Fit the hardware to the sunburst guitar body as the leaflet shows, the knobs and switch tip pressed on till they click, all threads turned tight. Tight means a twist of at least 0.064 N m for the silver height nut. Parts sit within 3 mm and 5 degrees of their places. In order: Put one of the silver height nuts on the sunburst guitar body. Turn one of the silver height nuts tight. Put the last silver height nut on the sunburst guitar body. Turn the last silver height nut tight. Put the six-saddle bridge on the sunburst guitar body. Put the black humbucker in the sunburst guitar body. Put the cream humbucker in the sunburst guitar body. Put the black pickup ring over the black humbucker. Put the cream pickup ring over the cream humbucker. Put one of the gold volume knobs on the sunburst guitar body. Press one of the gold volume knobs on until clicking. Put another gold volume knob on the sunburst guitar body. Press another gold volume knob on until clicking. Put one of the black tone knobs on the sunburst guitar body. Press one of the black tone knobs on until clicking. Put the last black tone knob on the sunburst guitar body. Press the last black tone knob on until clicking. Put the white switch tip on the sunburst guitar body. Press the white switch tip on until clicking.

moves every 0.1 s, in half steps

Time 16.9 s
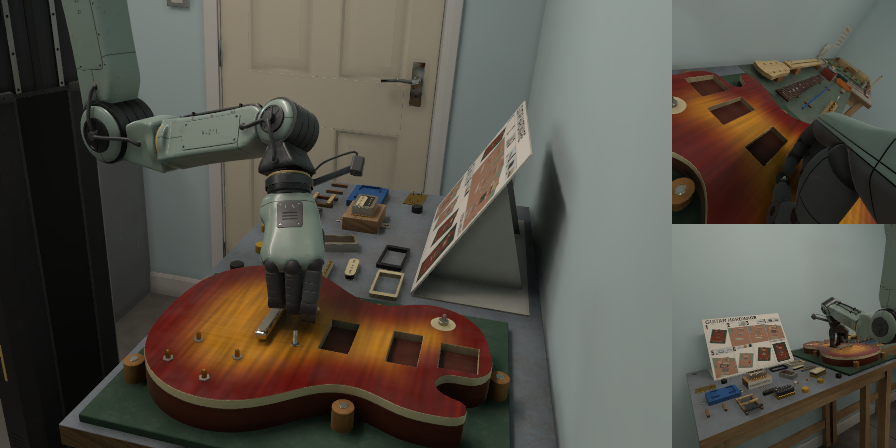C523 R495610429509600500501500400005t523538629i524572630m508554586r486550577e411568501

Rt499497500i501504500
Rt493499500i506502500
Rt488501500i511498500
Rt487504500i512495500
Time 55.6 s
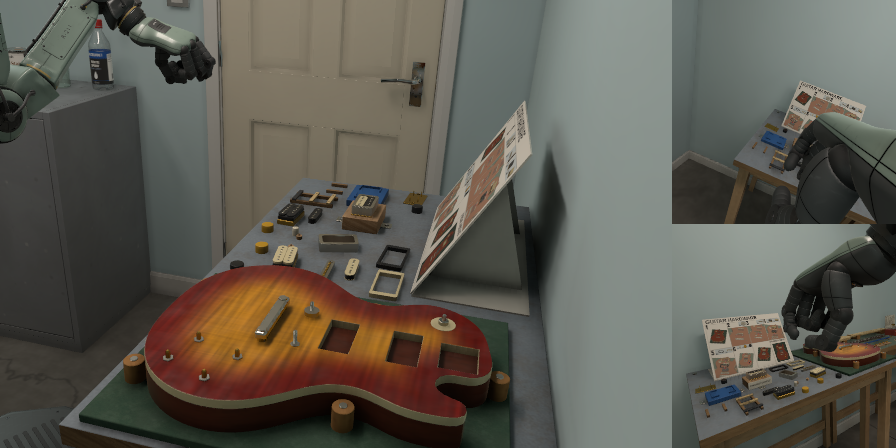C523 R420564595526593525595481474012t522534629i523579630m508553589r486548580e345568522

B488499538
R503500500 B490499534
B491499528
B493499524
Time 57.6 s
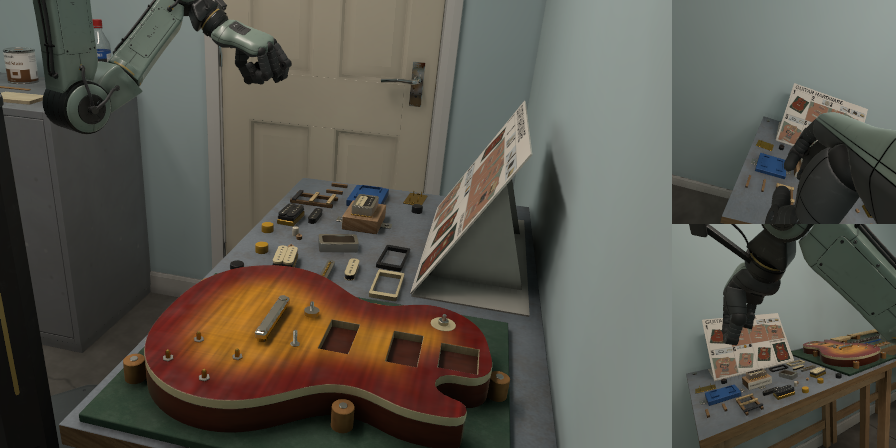C523 R469564602531593519587481455012t522534629i523579630m508553589r486548580e379568546

B558497441
B556497444
B553497447
B548498452
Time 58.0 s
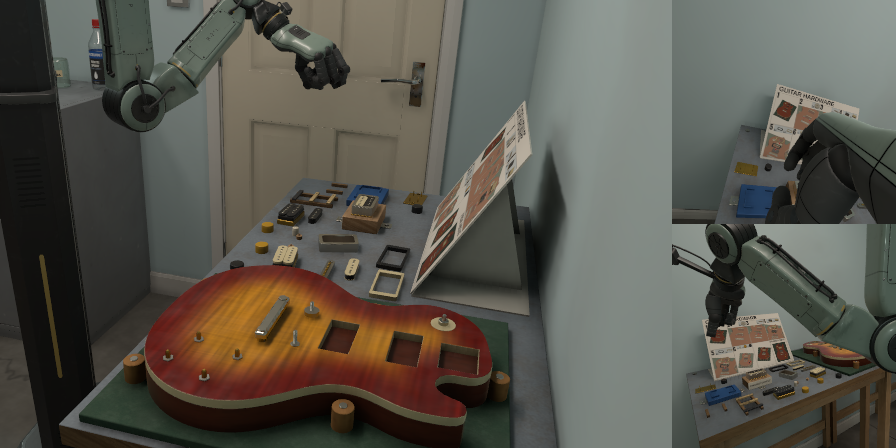C523 R498564594533593514579481441012t522534629i523579630m508553589r486548580e404568555

B542498458
B535499465
B528499473
B520499480
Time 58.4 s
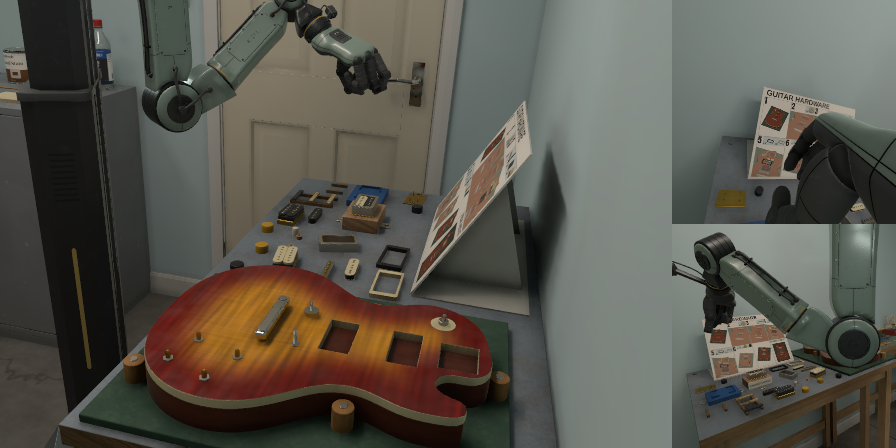C523 R522565584535593509570481431012t522534629i523579630m508553589r486548580e420568558

B512500488
R496498502
hold
hold
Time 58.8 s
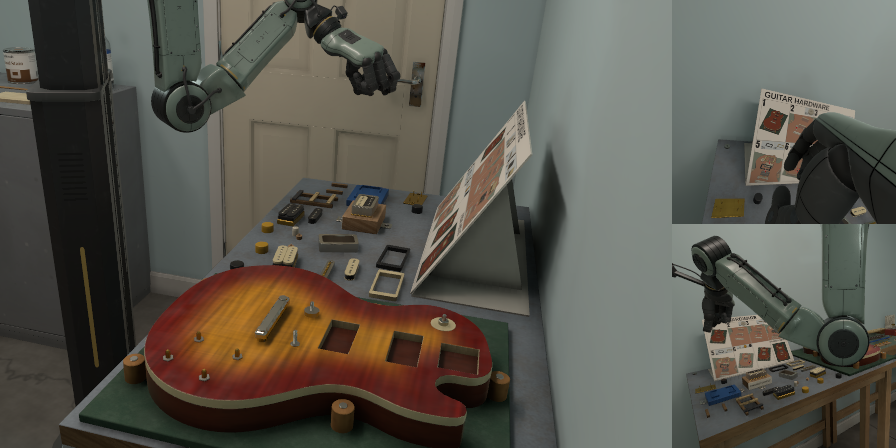C523 R525564583535593509569481430012t522534629i523579630m508553589r486548580e423568558

hold
hold
hold
hold
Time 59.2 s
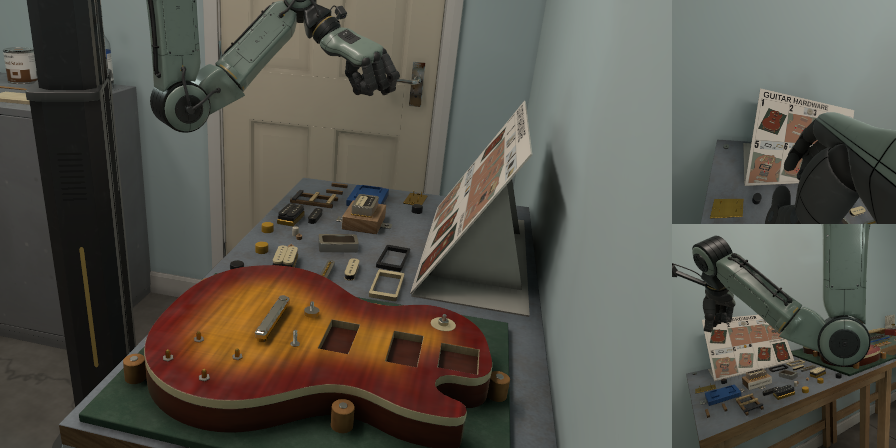C523 R525564582535593508568481429012t522534629i523579630m508553589r486548580e423568558

hold
hold
R500508500e500508500
R500520500e500520500
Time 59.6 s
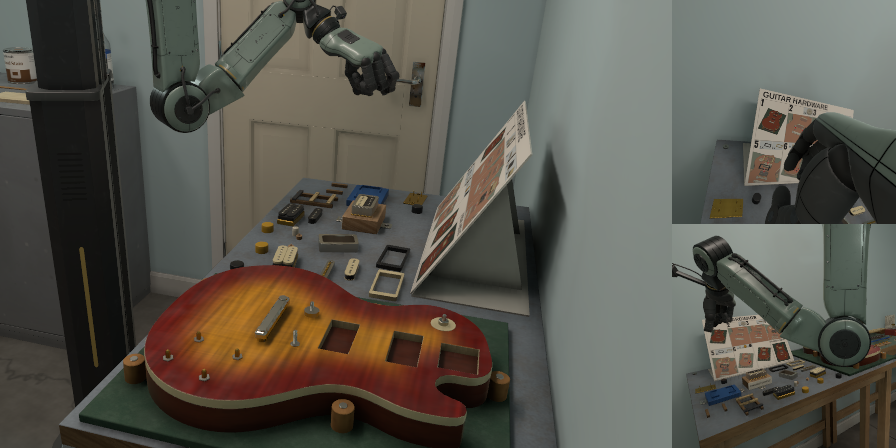C523 R525565582535593508568481429012t522534629i523579630m508553589r486548580e423569558

R500532500e500534500
R500542500e498540499
R500552500e493542495
R500550500e495540497
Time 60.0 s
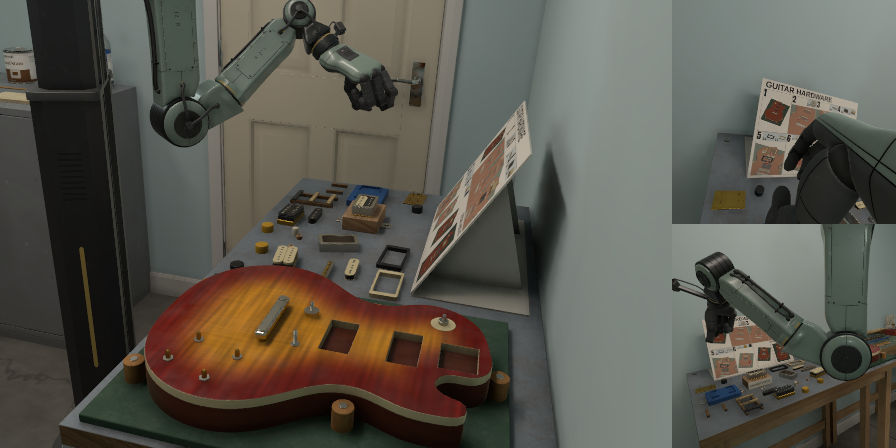C523 R525575582535593508568481429012t522534629i523579630m508553589r486548580e422577557

R500542500e498540499
R500538500e502540501
R500538500e502540501
R500538500e502540501
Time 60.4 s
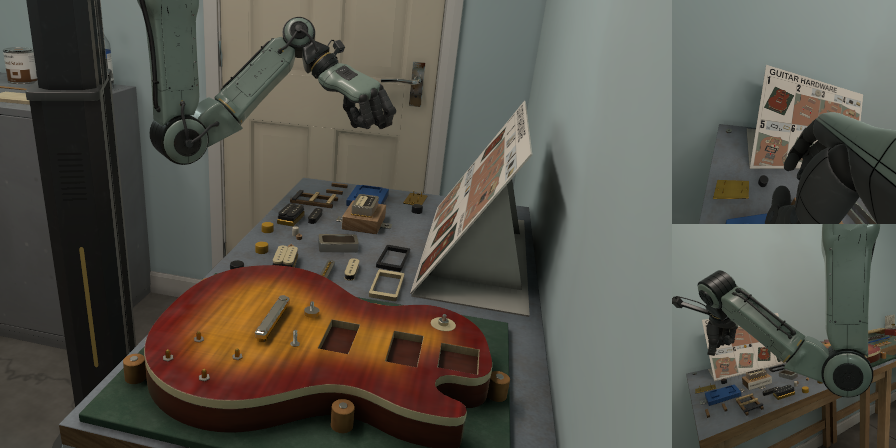C523 R525584582535593508568481429012t522534629i523579630m508553589r486548580e422586557

R500538500e502540501
R500540500e502540501
R502540501e502540501
R500540500e500540500
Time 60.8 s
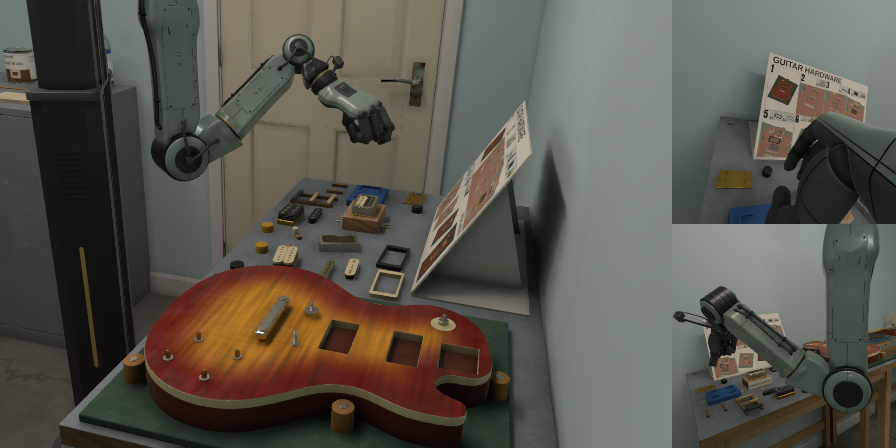C523 R525593582535593508568481429012t522534629i523579630m508553589r486548580e422595557

R500538500e502540501
R500534500e503540502
R500524500e508538506
R500512500e507522505
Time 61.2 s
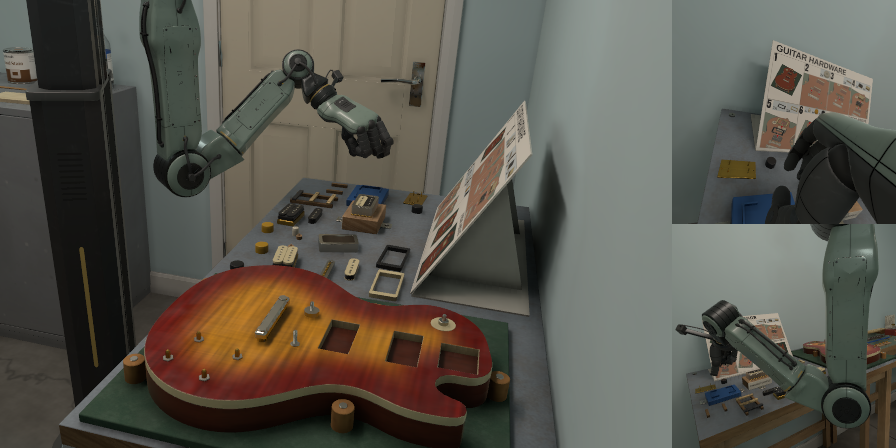C523 R525600582535593508568481429012t522534629i523579630m508553589r486548580e423604558

hold
hold
hold
hold
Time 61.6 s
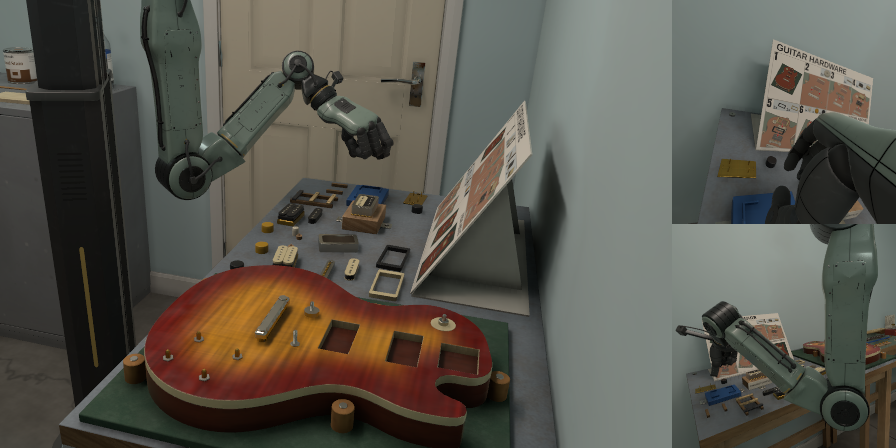C523 R525601582535593508568481429012t522534629i523579630m508553589r486548580e423605558

R513494502500502500500t500499500i500501500
R529488504502504501500
R557482506502510501500
R583480510503514500500
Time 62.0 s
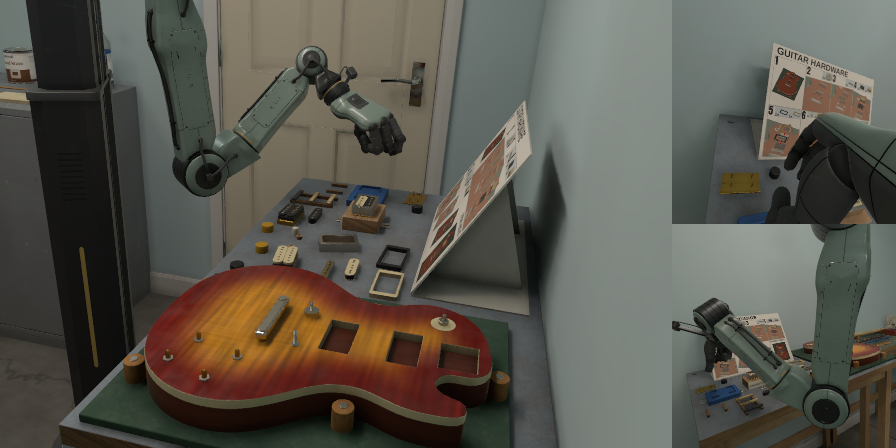C523 R535597583535593508564482426014t522533629i523579630m508553589r486548580e431604563

R604486515508520499500
R616494516510524497500
R620502514510528497500
R620510514512530496500
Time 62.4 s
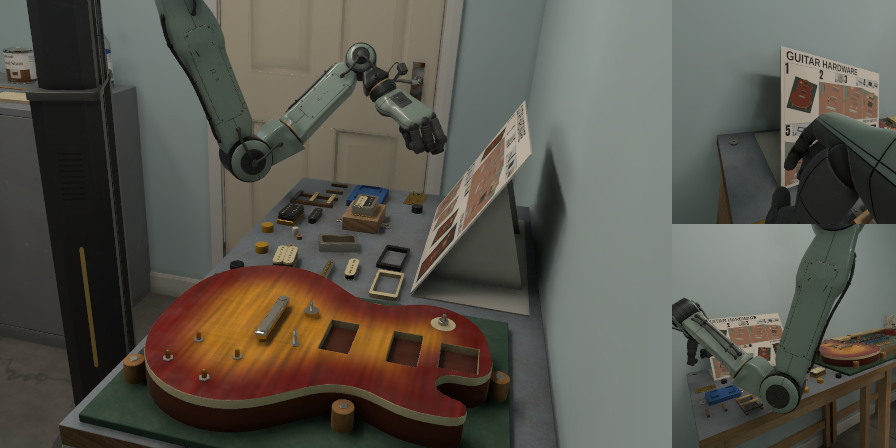C523 R560597587537592507548487413014t522533629i523580630m508553589r486548580e454599574

R613518509511528498500
R604524505510526500500
R592526502509522501500
R580526498505518506500
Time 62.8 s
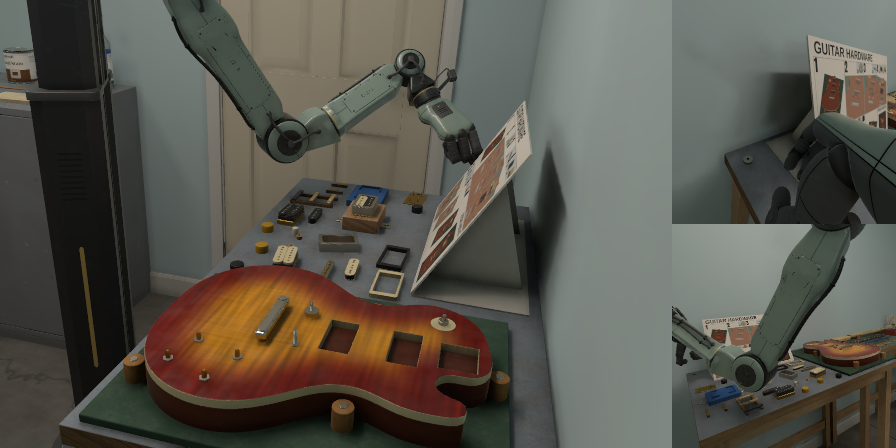C523 R583602587537593507532494405014t522533629i523580630m508553589r486548580e474589580

R572528495504518508500
R565530492503516510500
R556530491501512513500
R550530489501510513500
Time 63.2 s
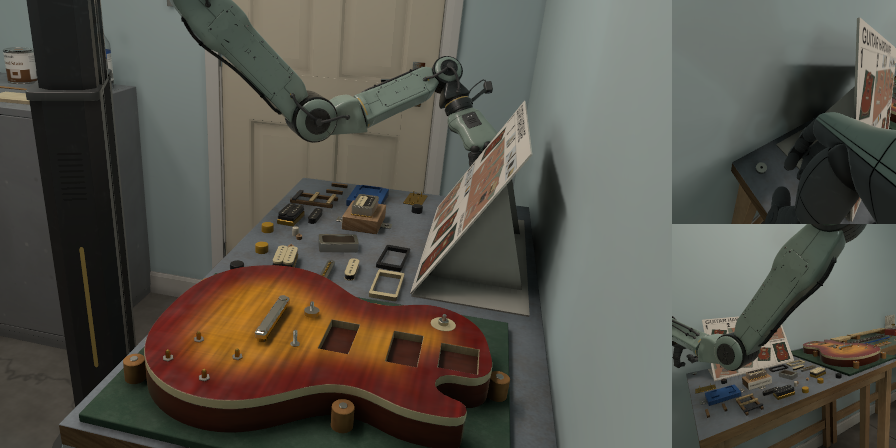C523 R596609585529596504521498402014t522533629i523580630m508553589r486548580e489577583

R545532485501510513500
R538536481499508512500
R532536479500504510500
R520528485501502506500
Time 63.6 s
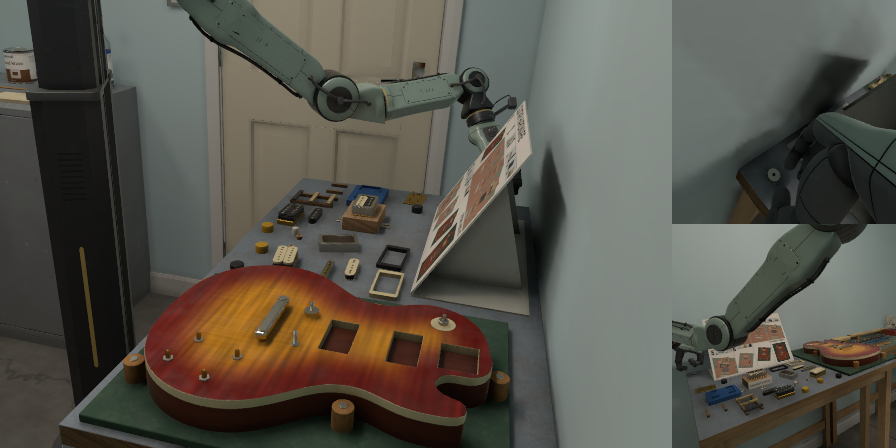C523 R604617581520598503516500401014t522533629i523580630m508553589r486548580e501565583

R510516490
R503508495
hold
hold
hold
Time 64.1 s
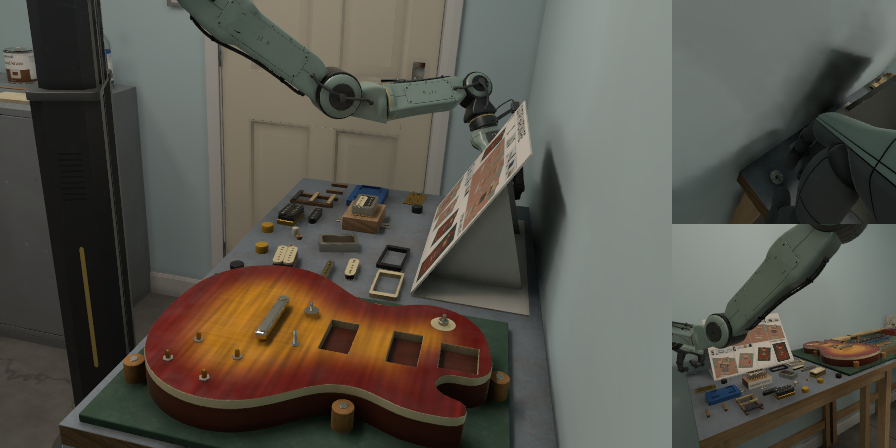C523 R605618580521598503516500401014t522533629i523580630m508553589r486548580e502563582

R498502499
R503510492
R507520483
R508528481
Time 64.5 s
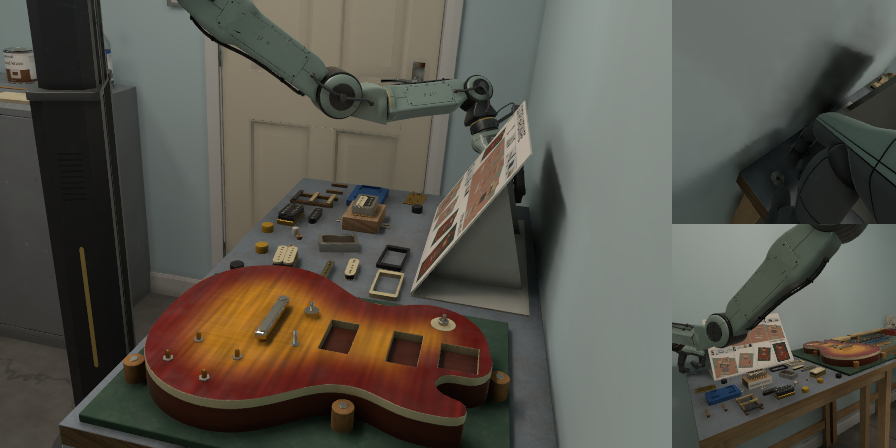C523 R606620578521598503516500401014t522533629i523580630m508553589r486548580e502563582

R508530486
R506524492
R502516497
hold
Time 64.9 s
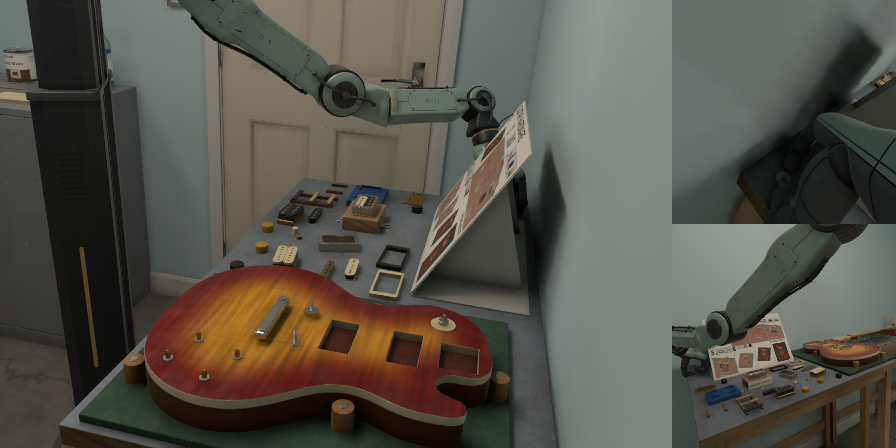C523 R607626576521598503516500401013t522534628i523580630m508553589r486548580e504562581

hold
R500504500t500501500i500499500
Rt500505500i500495500
hold
hold
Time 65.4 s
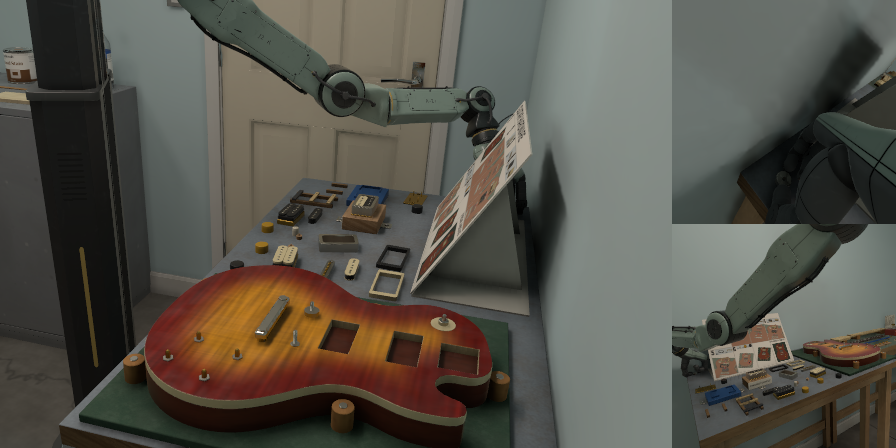C523 R607626576521598503516500401008t522537628i524576630m508553589r486548580e504562581

Ri501496501
Ri501496501
Ri501495500
Rt500498500i500500499
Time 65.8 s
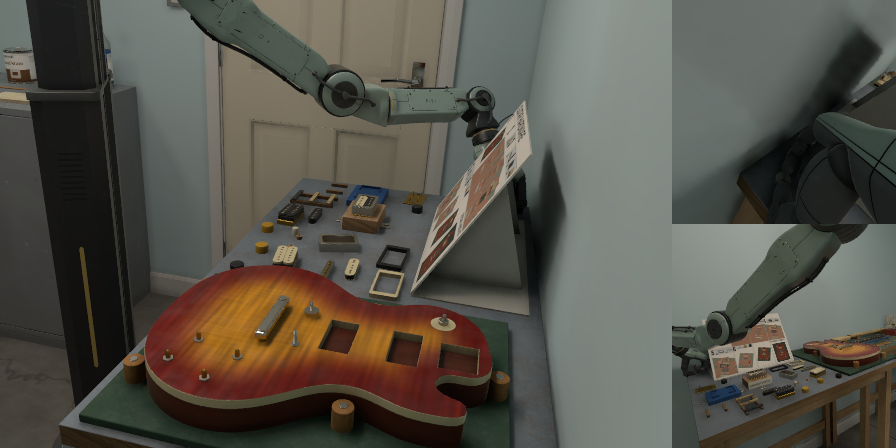C523 R607626576521598503516500401006t522538628i524573631m508553589r486548580e504562581

Rt500501499i500498498m500500497r500501497
Rm500499496r500500496
Rt500502499i500497499
Rt500502500m500500496r500500497
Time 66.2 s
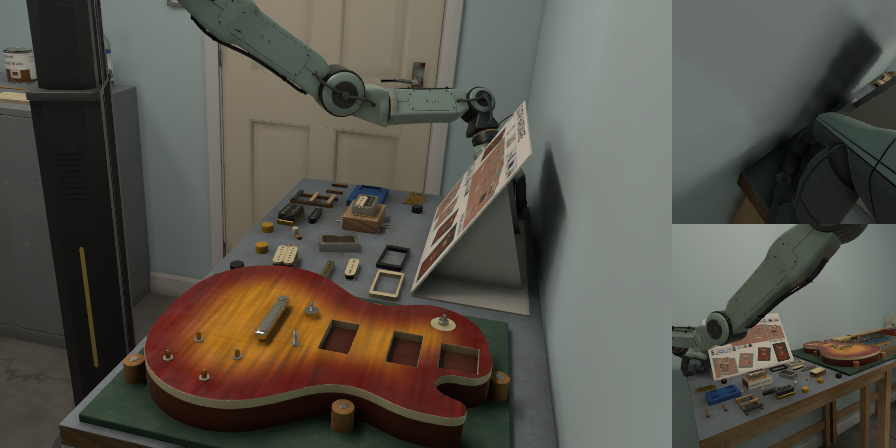C523 R607626576521598503516500401005t522538627i524572630m508552586r486548577e504562581

Rm500500496r500500497
Rm500500496r500500497
Rt500503500m500500496r500501497
hold
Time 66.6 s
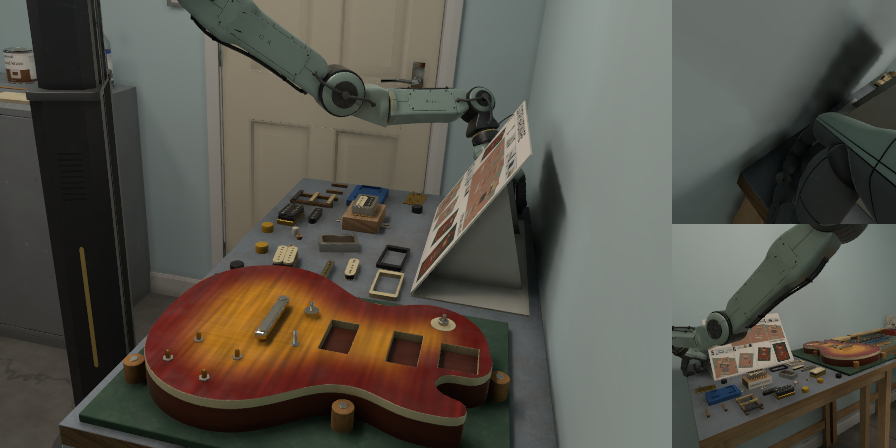C523 R607626576521598503516500401005t522538628i524572630m508552581r486549573e504562581

R500498500m500501497r500501497
R500494500
R502488501r500501498
R500482503t500501500i500498500m500500501r500501500
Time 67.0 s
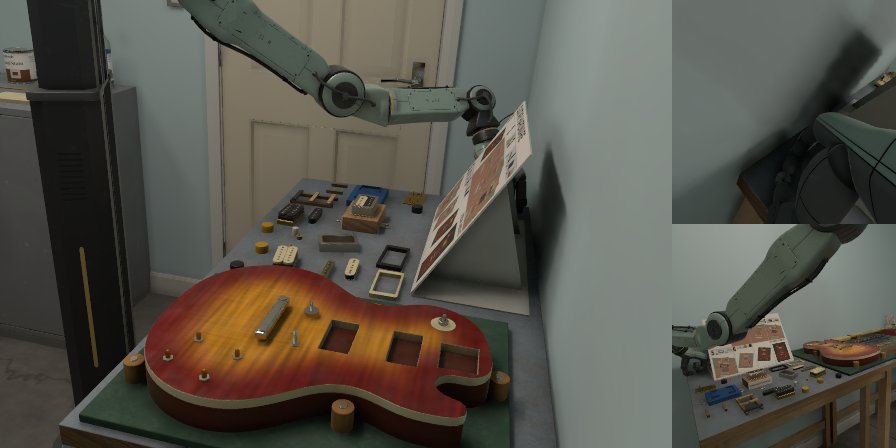C523 R607625576521598503516500401005t522538628i524572630m508553578r486550570e504562581

R497478508m500500502r500500502
R492478519i500498500m500500503
R487464540500498497500t500502499i500497499r500499502
R480448559502496494500
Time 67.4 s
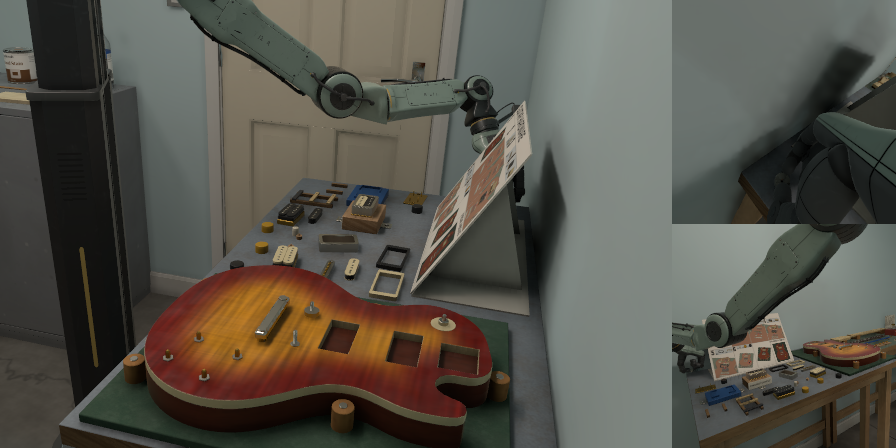C523 R606618581522598503516500401005t522538629i524571631m508553581r486550572e502564583

R470436567502494494500t500503499m500500501r500500501
R462430564502494494500
R456432545503494492500t501504499
R452438520502494494500i501497499m500500499r500500499
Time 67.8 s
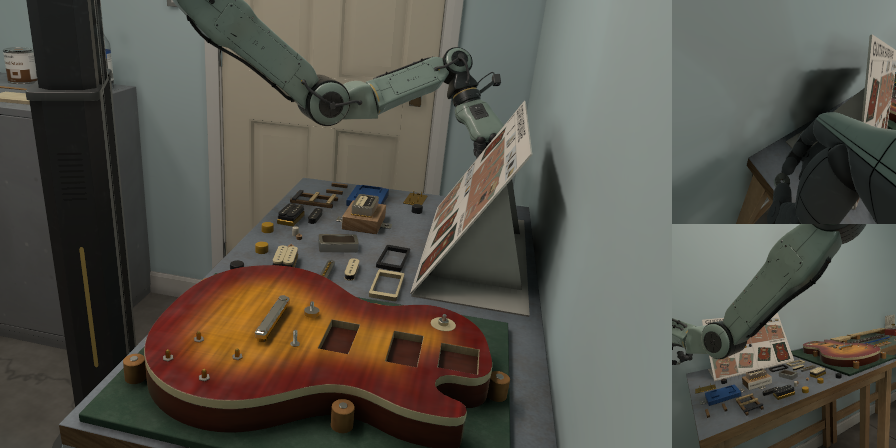C523 R598603594527596506521500402005t522538629i524571631m508553582r486550573e494570588

R449442506500494493500t501504498i501496498m500500498
R446446486500496493500m500500497r500501498
R440452467499496494500t500505498r500501498
R436456452498496496500
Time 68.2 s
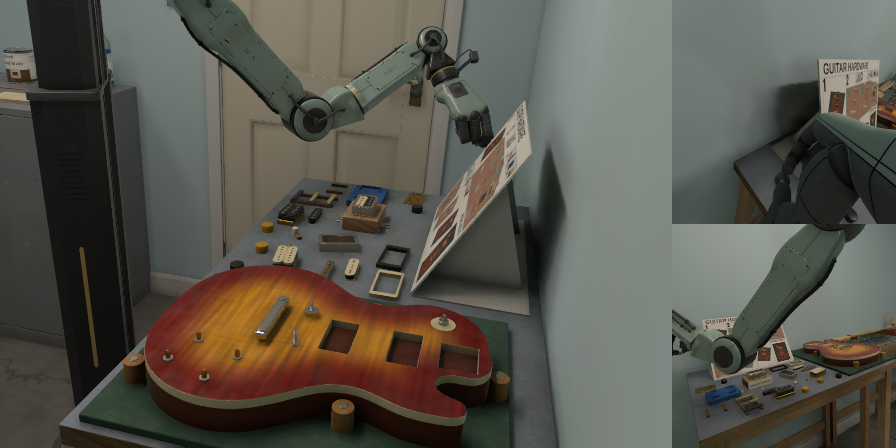C523 R586591592533594508525499403005t523538629i524571631m508553579r486550571e486579586

R433460435496496495500m500501499
R429464420495496494500
R428470407493498495500
R431476400492500497500
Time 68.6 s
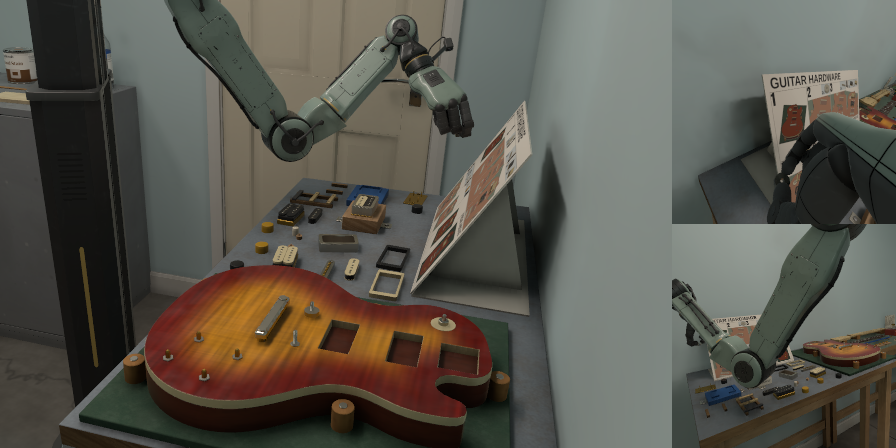C523 R570583575537593506527495404005t522538629i524571631m508554578r486551570e475589577

R433482394490500500500
R434486392489500502500
R436488390490502503500
R438492390490504503500
